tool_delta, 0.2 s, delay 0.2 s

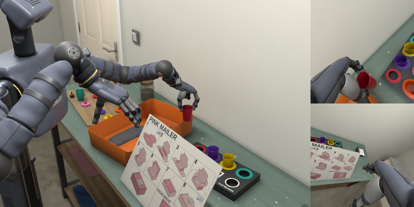R -117 462 833, 0 100 0, 100 0 -1, 96, tips 15 -12 123, 21 106 124, 4 106 125, -13 107 122, -28 104 102. L 132 686 1339, 0 100 0, -93 0 -37, 40, tips 14 -18 124, 24 -73 125, 6 -74 125, -10 -43 56, -22 -42 51. Base. Camera 1783, -1 44 90, 100 2 0

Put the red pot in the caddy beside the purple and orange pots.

R500500500500500500500 L567481564501500515485t501488498i499506499m500505498r500501501l500500500 B500500500
